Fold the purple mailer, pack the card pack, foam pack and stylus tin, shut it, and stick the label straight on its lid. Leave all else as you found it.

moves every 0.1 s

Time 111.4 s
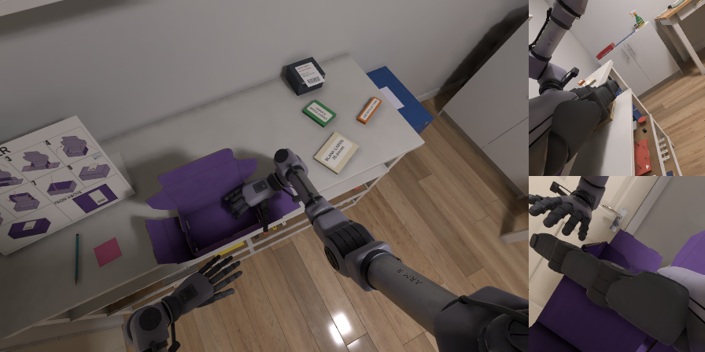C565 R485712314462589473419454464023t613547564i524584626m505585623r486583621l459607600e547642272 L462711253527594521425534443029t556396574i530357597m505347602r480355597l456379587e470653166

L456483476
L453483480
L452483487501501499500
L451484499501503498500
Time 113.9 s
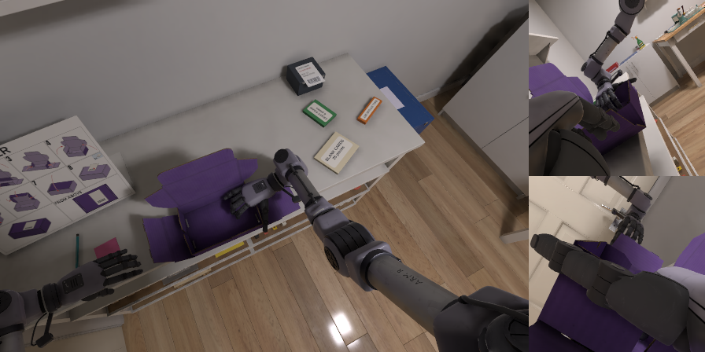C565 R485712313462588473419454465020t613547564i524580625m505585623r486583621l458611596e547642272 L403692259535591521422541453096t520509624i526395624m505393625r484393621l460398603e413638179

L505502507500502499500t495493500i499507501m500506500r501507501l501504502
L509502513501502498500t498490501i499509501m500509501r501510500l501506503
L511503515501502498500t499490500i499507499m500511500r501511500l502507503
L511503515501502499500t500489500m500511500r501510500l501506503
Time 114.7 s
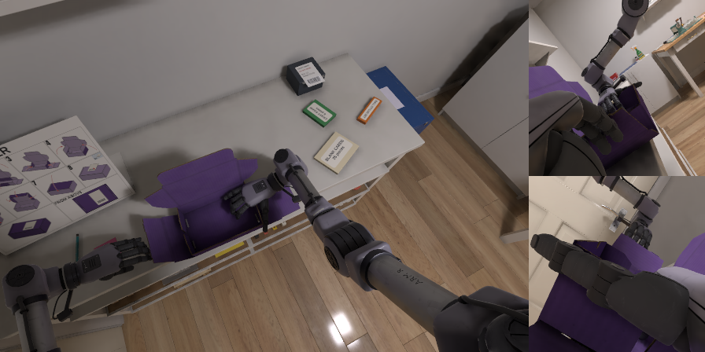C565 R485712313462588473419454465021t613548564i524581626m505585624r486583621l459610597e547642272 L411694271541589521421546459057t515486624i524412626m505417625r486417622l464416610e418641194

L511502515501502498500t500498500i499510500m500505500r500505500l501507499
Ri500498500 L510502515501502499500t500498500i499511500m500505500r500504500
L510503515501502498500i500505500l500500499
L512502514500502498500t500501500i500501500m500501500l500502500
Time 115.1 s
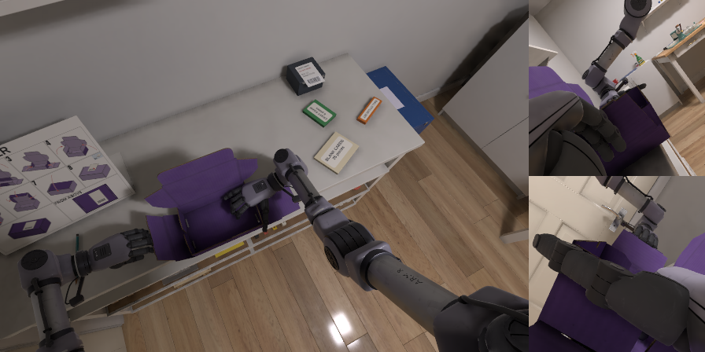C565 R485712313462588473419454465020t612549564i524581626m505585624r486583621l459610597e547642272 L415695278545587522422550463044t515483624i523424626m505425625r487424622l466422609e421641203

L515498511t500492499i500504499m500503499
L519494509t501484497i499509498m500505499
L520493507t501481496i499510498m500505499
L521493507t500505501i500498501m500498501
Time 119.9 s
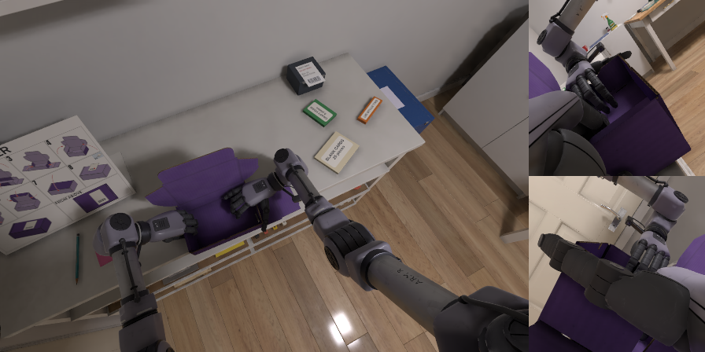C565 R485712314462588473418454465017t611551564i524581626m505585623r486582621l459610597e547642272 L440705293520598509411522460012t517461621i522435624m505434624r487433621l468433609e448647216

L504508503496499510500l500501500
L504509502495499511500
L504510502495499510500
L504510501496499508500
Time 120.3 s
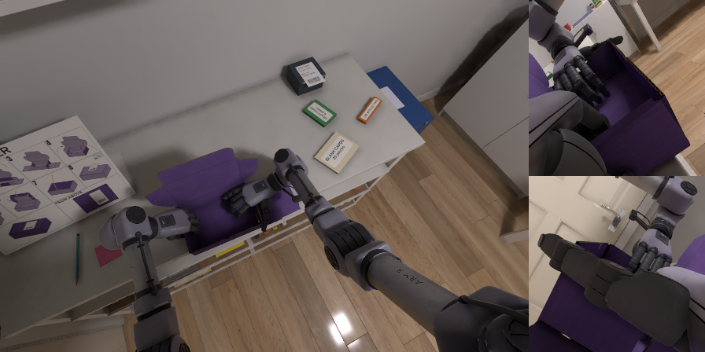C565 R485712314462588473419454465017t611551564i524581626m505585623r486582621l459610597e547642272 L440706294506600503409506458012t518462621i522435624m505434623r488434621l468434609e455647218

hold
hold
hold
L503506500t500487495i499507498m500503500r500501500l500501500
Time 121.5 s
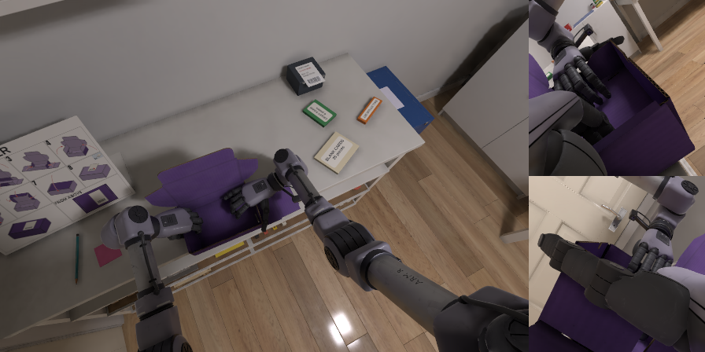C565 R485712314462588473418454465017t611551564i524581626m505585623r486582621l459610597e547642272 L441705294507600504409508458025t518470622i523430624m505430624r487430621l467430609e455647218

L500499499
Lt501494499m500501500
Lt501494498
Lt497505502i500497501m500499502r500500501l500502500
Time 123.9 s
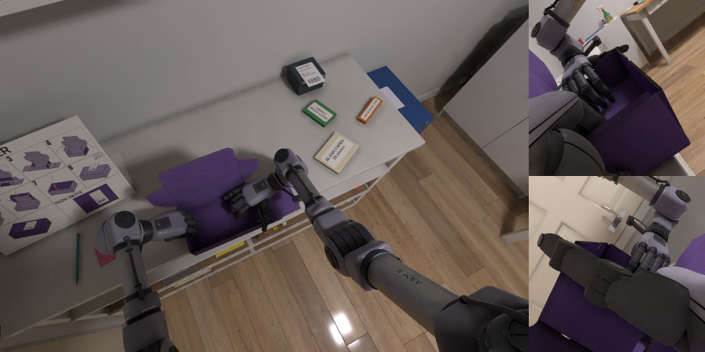C565 R485712314462588473419454465017t611551564i524580626m505584623r486582621l459610597e547642272 L439706293518598508411520459004t515460622i522441624m505440623r488439621l469437609e449647216

L503500501503499494500r500502500l500502500
hold
L504501501500500501500
L505502502498500505500r500503499l500503499
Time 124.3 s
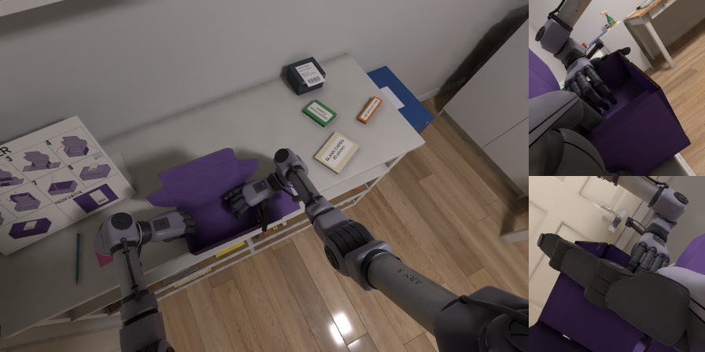C565 R485712314462588473419454465017t611551564i524580626m505584623r486582621l459610597e547642273 L439706294519598509411521459004t515459622i522441624m505440624r488439621l469437610e448647216

L506503502496500508500r500504499l500503499
L506505502495500510500m500505498l500503499
L506506502495499510500l499501500
L505507501496499509500l499500500
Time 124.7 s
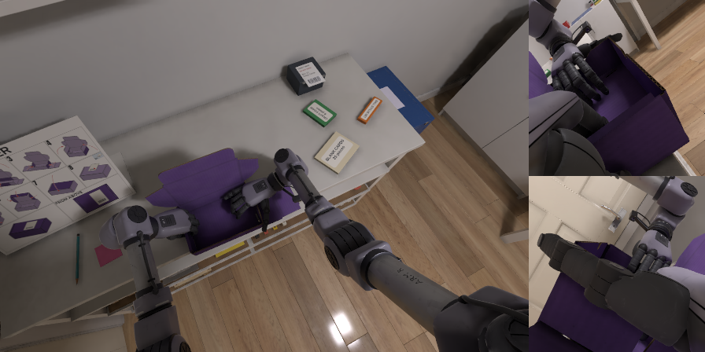C565 R485712314462588473419454465017t611551564i524580626m505584623r486582621l459610597e547642273 L439706294504600502409505458004t516459622i522441624m505440623r488440621l469438609e454647218

Lt503475488i499511496
Ll500501500
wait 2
L504506500t501487495i500506498m500502499r500502500
L504505500t500499500i500501500m500501500r500501500l500499500
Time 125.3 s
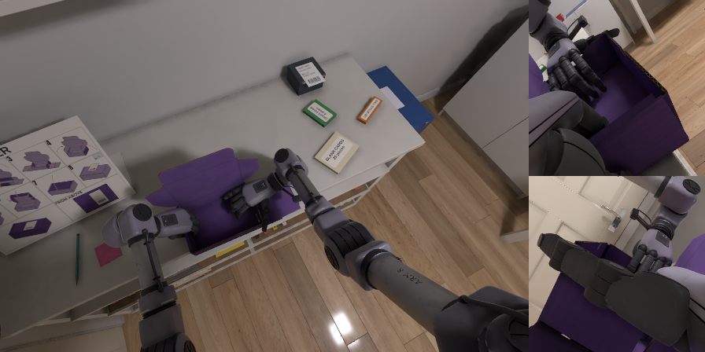C565 R485712314461588473419454465017t611551564i524581626m505584623r486582621l459610597e547642273 L440706294502600501409502458005t516460622i522441624m505440623r488440621l469439609e456647219

L504505500500500499500t500501500i500499500m500499500r500499500
L503503500l500498500
L501500499t501498499i500498500m500498500r500498500
L501499499501500499500t501498499i500498500m500498500r500498500l500498500
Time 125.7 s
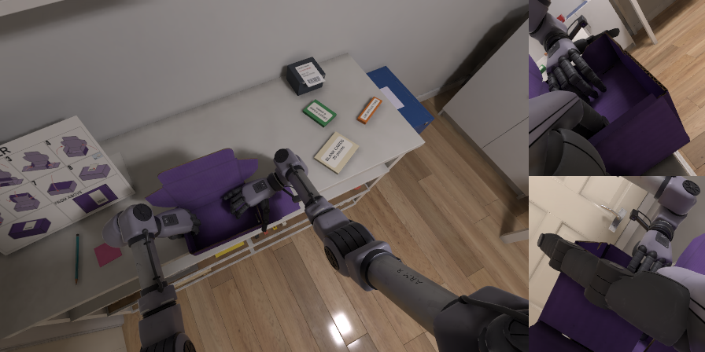C565 R485712313462588473419454465017t611551564i524581626m505585623r486582621l459610597e547642272 L440706294503600501409503458010t516464623i522440624m505439623r488438621l469437609e456647219

L501498500506500501500t500499499i500497500m500497500r500497500l499497500
L500497501511500504500i500499500m500499500
L499496501514500505500t500499499i500501500
L498495502516500506500
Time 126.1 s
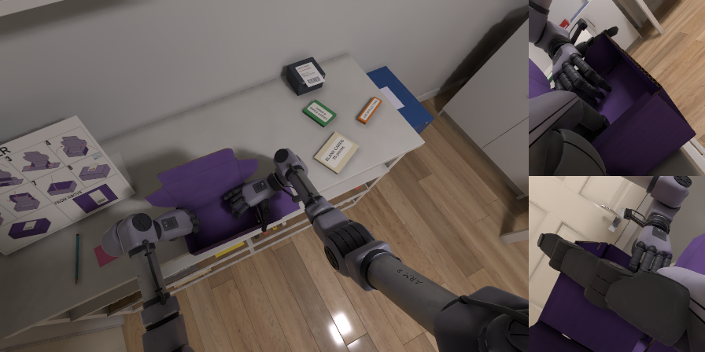C565 R485712314462588473419454465017t611551564i524581626m505585623r486582621l459610597e547642272 L440705295498599515409505459012t516465623i522438624m505437623r488436621l468434609e458649213

L498496502517500506500t500498498
L499497502518501506500t500498499
L498497502517501506500
L499497502517500506500
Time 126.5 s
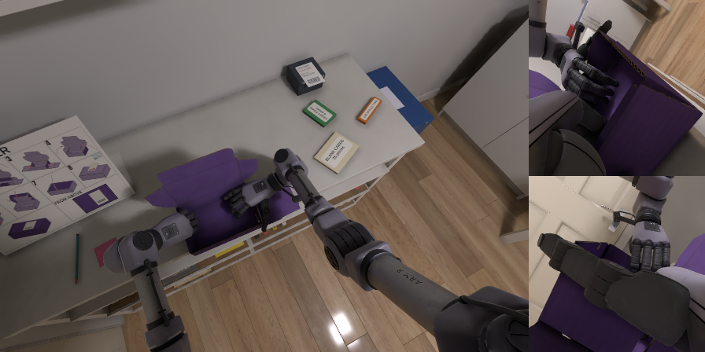C565 R485712314462588473419454465017t611551564i524581626m505585623r486582621l459610597e547642272 L438703298488590543408507461011t516464622i522439624m505437623r488436621l468434609e462652204

L499498502516499507500t500497499
L499500502516499508500
L499500502516499508500
L500500502516499508500t500498500
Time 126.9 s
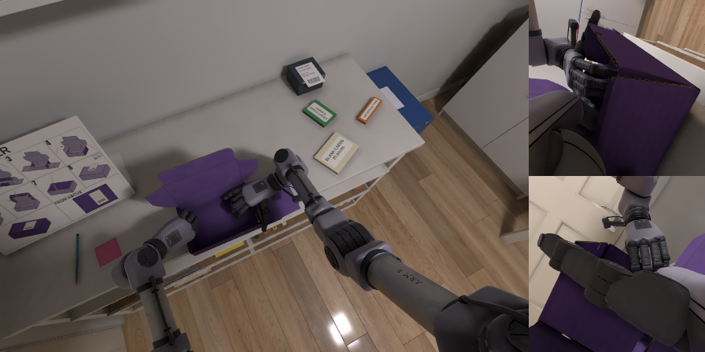C565 R485712314462588473419454465017t611551564i524581626m505585623r486582621l459610597e547642272 L437701300478575563408505461010t516464622i522439624m505437623r488436621l468434609e466654196

L500500502516499508500
L499501502515500508500
L499502501512500506500
L500504500508499504500
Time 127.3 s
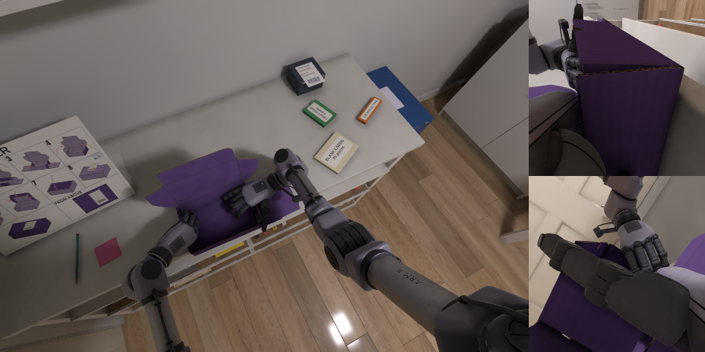C565 R485712314462588473419454465017t611551564i524581626m505585623r486582621l459610597e547642272 L437701302470558576408504461011t516464622i522439624m505437623r488436621l468434609e468654190

L500506500505500502500
L500508499t500497499
L500510499
L501512498
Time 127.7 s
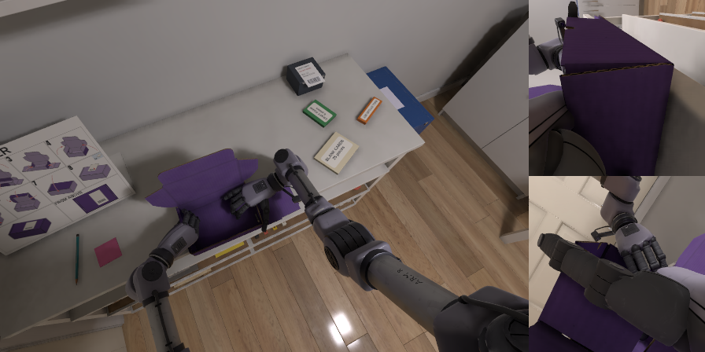C565 R485712314462588473419454465017t611551564i524581626m505585623r486582621l459610597e547642272 L436702302470556577408504461011t515464622i522439624m505437623r488436621l468434609e467654190

L500512498
Lt501496499
Lt502496499
L500509498t502495499
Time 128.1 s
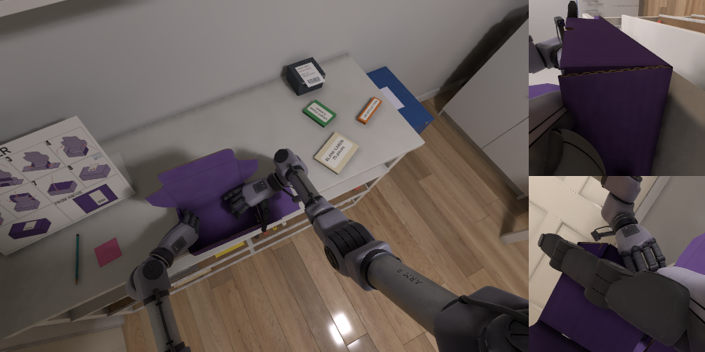C565 R485712314462588473419454465017t611551564i524581626m505585623r486582621l459610597e547642272 L436703302470558575408504460011t515464622i522439624m505437623r488436621l468434609e468654190

L500509498503501502500
Lt500506502i500498502m500500502r500503500l501503500
Li500499502m500501502r500504500l501504500
Lt499506502i500501501m500502501r500504500l501504500
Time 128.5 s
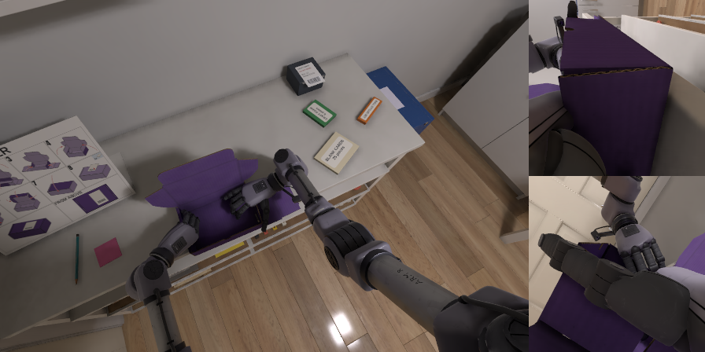C565 R485712314462588473419454465017t611551564i524581626m505585623r486582621l459610597e547642272 L437703302470559575408504460016t515469624i522438625m505438625r488439621l469437609e468654190

Li500505500m500505500r500504500l501504500
Li500505500m500505500r500504500l501504500
Li500505500m500505500r500504500l501504500
Li499505500m500505500r500502500l501504500
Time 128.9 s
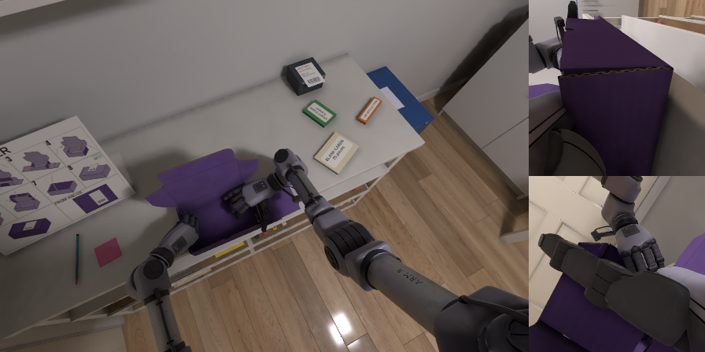C565 R485712313462588473419454465017t611551564i524581626m505585623r486582621l459610597e547642272 L437703302470559575408504460013t515471625i521443626m505443626r488442622l470442609e468654190

L499508498t500496499i500502499m500501499r500501500l501505500
Lt501489497i500504498m500502498r500501500l501504500
Lt502483495i499508497m500503498r500502499
Lt502481493i499511496m500505498r500503499
Li499510496
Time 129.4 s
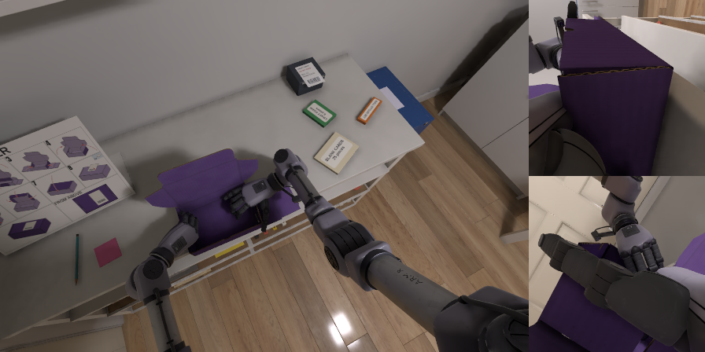C565 R485712313462588473419454465017t611551564i524581626m505585623r486582621l459610597e547642272 L437703302470559575408504460005t515464623i521444625m505443625r488443622l470446609e468654190

Lt502482494i499511496m500506498
hold
hold
Lt502482493
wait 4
L499505497t501491497i500506498m500503499r500501499
L499503497t500501500i500501500m500501500r500501500l500501500
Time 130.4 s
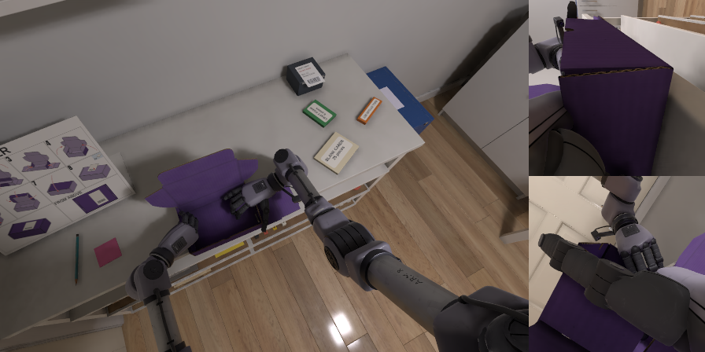C565 R485712313462588473419454465017t611551564i524581626m505585623r486583621l459610597e547642272 L437703302470559575408504460005t515464623i521444626m505443626r488443622l470446609e468654190

L499502497i500499500m500499500r500499500l500499500
L499500497
L499498497t500501500i500499500m500499500r500499500l500498500
L499496497i500499500m500499500r500498500l500498500
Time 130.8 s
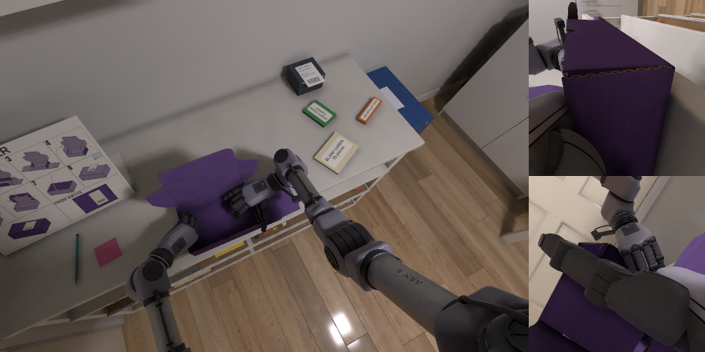C565 R485712313462588473419454465017t611551564i524581626m505585623r486583621l459610597e547642272 L437702302470557576408503461009t515466624i521442626m505442626r488441622l470445609e468654190

L501488493501501500500t500505500i501495500m500494500r500495500l499495500
L502479489499500499500t500508500i501488499m500490499r499491500l498492500
L503473487497500499500t500509501i501488499m500490499r499492500l497488500
L504470487497500499500t500505501i501494500m500495500
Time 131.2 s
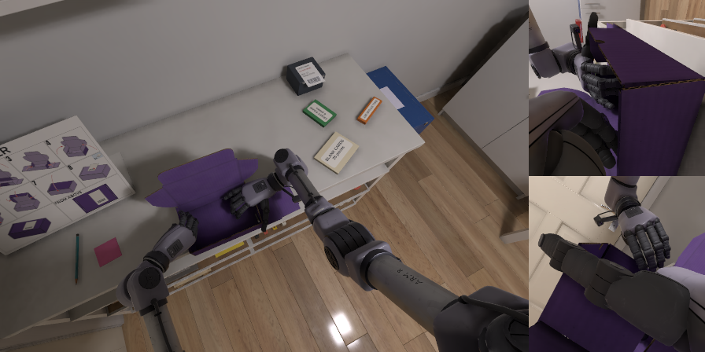C565 R485712314462588473418454465017t611551564i524581626m505585623r486582621l459610597e547642272 L438692297470559575408503461028t515474624i523430625m505431625r487432622l468434609e471654186

L504471487497500499500
L503476489497500499500r500499500
L502486493i500501500
L501496497500500499500
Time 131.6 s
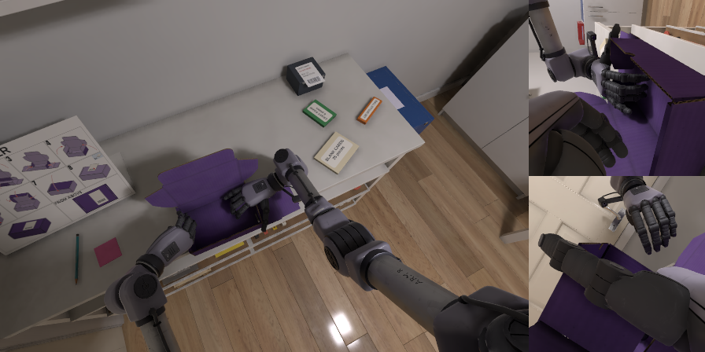C565 R485712314462588473418454465017t611551564i524581626m505585623r486583621l459610597e547642272 L439684294471562573408503461029t515475625i522431626m505431626r487431622l467431609e474654184

hold
hold
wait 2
Lt507516500i501494500m500495500r499494500l498492500
Lt506521501
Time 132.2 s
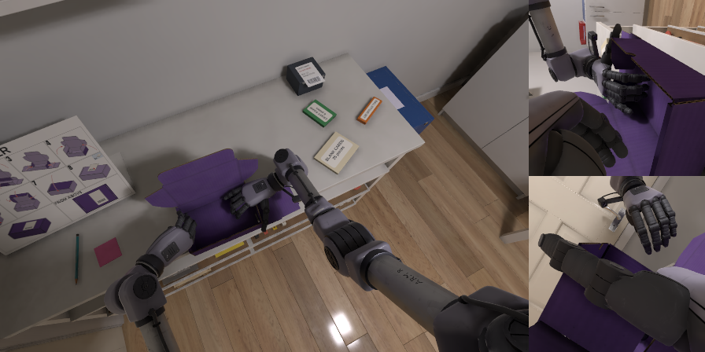C565 R485712314462588473418454465017t611551564i524581626m505585623r486582621l459610597e547642272 L439684294471561574408504461033t516478625i523430626m505430626r487430622l467429610e474654184

Lt507521501i501494500m500495500r499494500l498492500
Lt508520498i501494500m500494500r499494500l498492499
Lt508519497i501495500m500494500r499494500l498492499
Lt508518495m500495500l498492499
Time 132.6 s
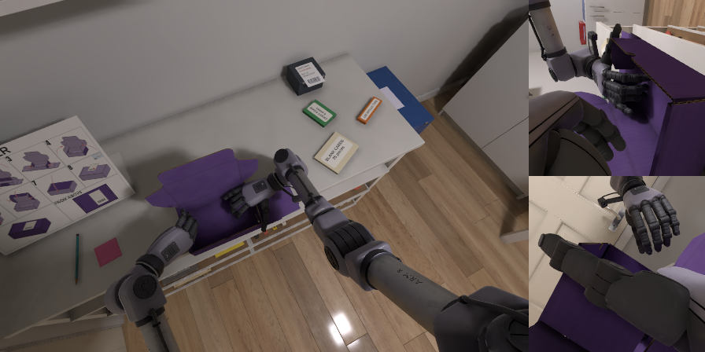C565 R485712314462588473418454465017t611551564i524581626m505585623r486582621l459610597e547642272 L439684294471561574408504461069t527506624i523422626m505422626r486421622l464417609e474654184

Lt509515495l498492498
Lt509515493i500499500l498492498
Lt509511494l498492498
Lt509509494l498493497
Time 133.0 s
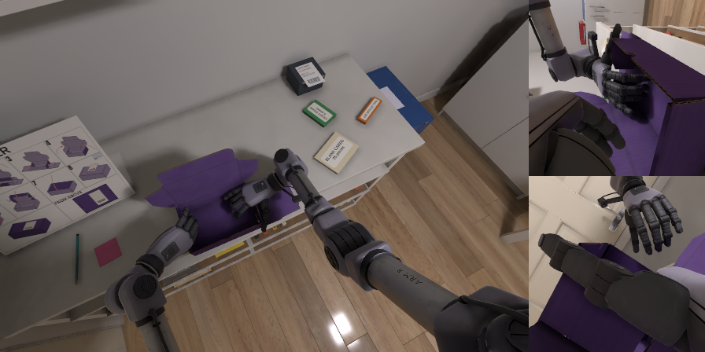C565 R485712314462588473418454465017t611551564i524581626m505585623r486582621l459610597e547642272 L439684294471561574408504461084t537519619i523420626m505420626r486419622l462408607e474654184

Lt509508494l498493497
Lt509507494l498493496
L500500499499500500500t507506494l499494497
L501500500495501497500t507506494l499494497
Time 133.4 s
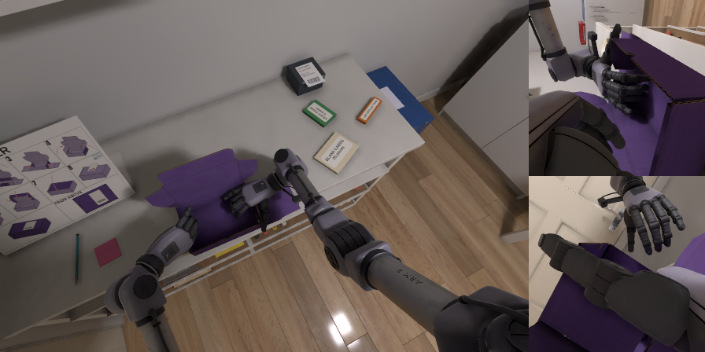C565 R485712314462588473418454465017t611551564i524581626m505585623r486582621l459610597e547642272 L439684294471562573408504461091t550526613i523420626m505420626r486419622l460398602e474654184

L503500500492501493500t507506494l499494496
L503500500489501490500t507502495l499495496
L504500499487502489500t507503495l500498498
L504499500486502488500t507503494
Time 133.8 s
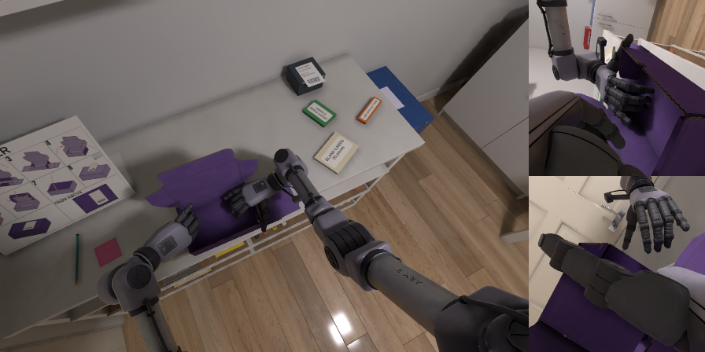C565 R485712314462588473418454465017t611551564i524581626m505585623r486583621l459610597e547642272 L440684294480573565408509462095t558530608i523420626m505420626r486419622l459394600e470654190

L504500500486502488500t507500496
L504500500487502488500t507500496l499498498
L504500500486502488500t507499496
L504501501487502488500t507499496
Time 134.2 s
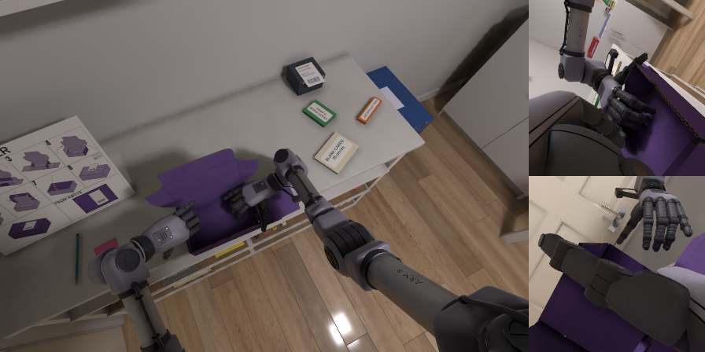C565 R485712314462588473418454465017t611551564i524581626m505585623r486583621l459610597e547642272 L443685294499589546410519461096t568530601i523420626m505420626r486419622l460395601e463654197

L504501501487502488500t507499496l499498498
L504501500486502488500t507498496
L504501500486502489500t507498496
L504501500486502488500t507498496l499498499
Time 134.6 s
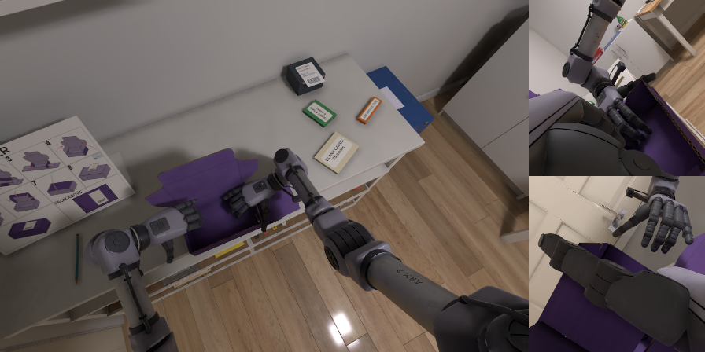C565 R485712314462588473418454465017t611551564i524581626m505585623r486582621l459610597e547642272 L446685294516595527413527459094t577529596i523420626m505420626r486419622l460395601e456652205

L504501501487501488500t507499496
L504502501487501488500t507499495
L504505500488502489500t506499494l500498498
L502518499491502493500t506502492l500498498
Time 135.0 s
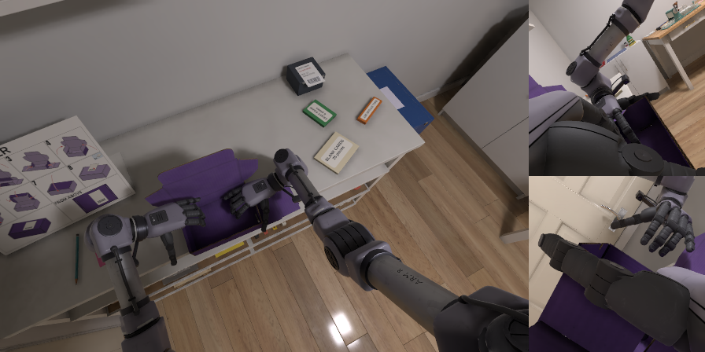C565 R485712314462588473419454465017t611551564i524581626m505585623r486582621l459610597e547642272 L448686294534594508417534455089t587524592i523420626m505420626r486419622l459393600e450649212

L501532499496501497500t506500494l499496497
L501538499499500499500t506498495l499496497
L500538499t506499494l499497498
L500534498t505502492l499497498
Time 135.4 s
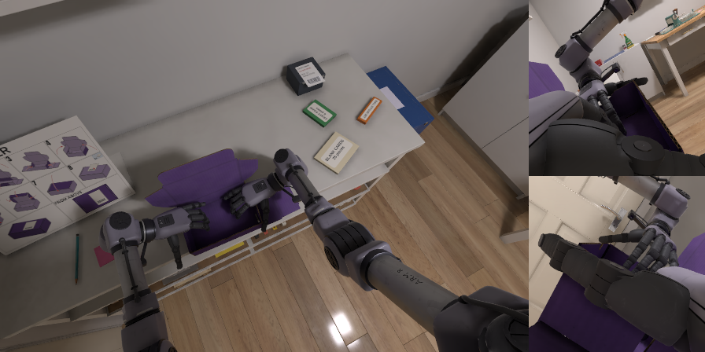C565 R485712314462588473418454465017t611551564i524581626m505585623r486582621l459610597e547642272 L449701294537593504418535455085t595520586i523420626m505420626r486419622l458389597e448647216

L500528498t505501492
L500519499t504503491
L500512499t505500492l500499499
L500508499t505498494
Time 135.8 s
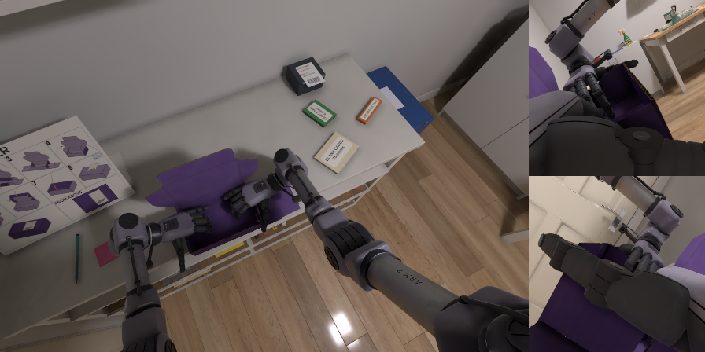C565 R485712314462588473418454465017t611551564i524581626m505585623r486582621l459610597e547642272 L449710294537593504418535455086t600521577i523420626m505420625r486419622l458387595e447645219

L500510498t505497494
L500510498t504498493m500501501
Lt504499492r500501500
Lt504498493r500502500
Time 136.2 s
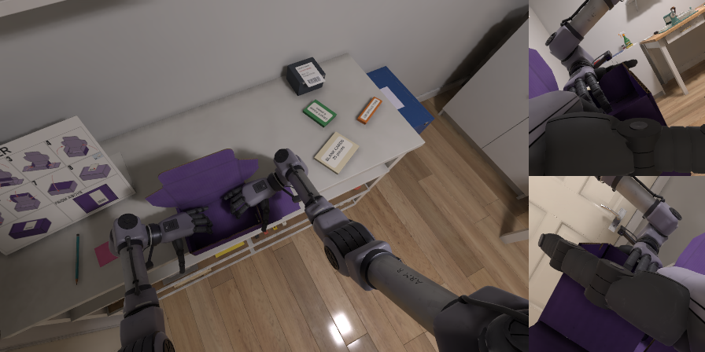C565 R485712314462588473419454465016t611551564i524581626m505585623r486582621l459610597e547642272 L448711294538592506418537456083t607517568i523420626m505417624r486418622l458388596e446645219

Lt504497494
Rt506480500 Lt504497493
Lt504497493m500501501
Rt504480500 Lt504497493
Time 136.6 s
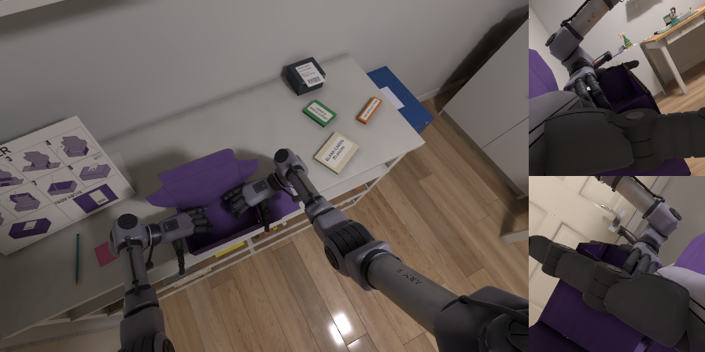C565 R485712314462588473419454465031t616537564i524581626m505585623r486582621l459610597e547642272 L448711294538592506418537456079t612513559i523420626m505417624r486418622l458388596e446645219

Rt502479500 Lt503497493
Rt501480498 Lt503497493
Rt501481496 Lt503498492r500502500
Rt501482493 Lt503497493m500501501l500498498
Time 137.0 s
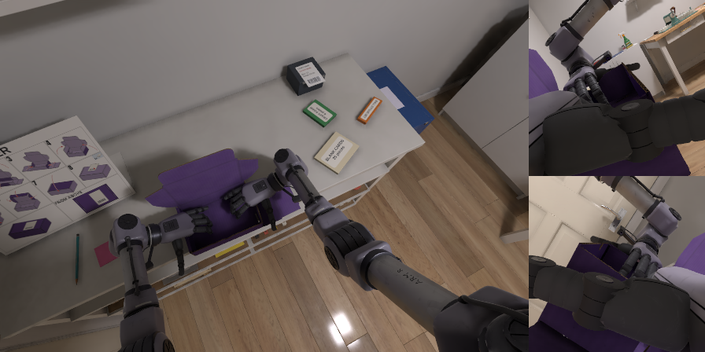C565 R485712314462588473419454465052t617516563i524581626m505585623r486582621l459610597e547642272 L448711294538592506418537456076t616509552i523420626m505417623r486418621l458387596e446645219

Rt500485493 Lt502497492
Lt502499491
Lt501499493r500501500
hold
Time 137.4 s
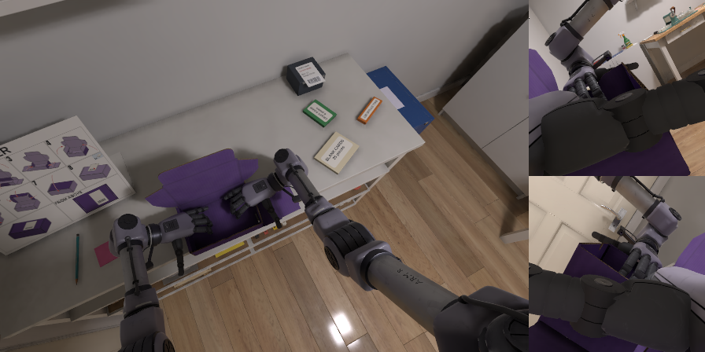C565 R485712314462588473419454465069t617499556i524581626m505585623r486582621l459610597e547642272 L448711294538592506418537456070t620503542i523420626m505417623r486418621l458388596e446645219

hold
R501504497498500499500
R500500498500500500500
R500494499t500498499
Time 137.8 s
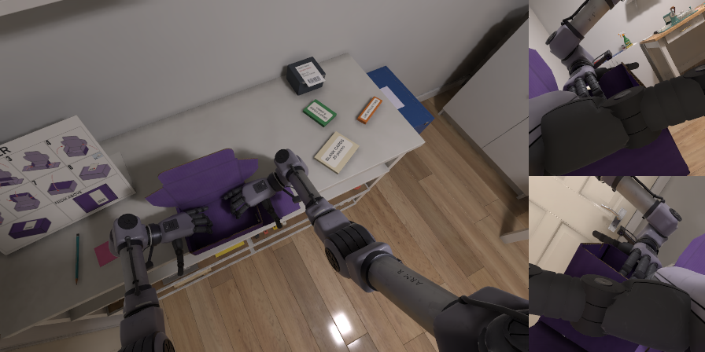C565 R485712314461588474419454465069t617499555i524580626m505584623r486581621l459610597e547643271 L448711294538592506418536456071t620504540i524420626m505417623r486417621l458388596e446645219

R500486499
R501474500t500498499
R502465500t500498499
R507461502500500499500t500498499
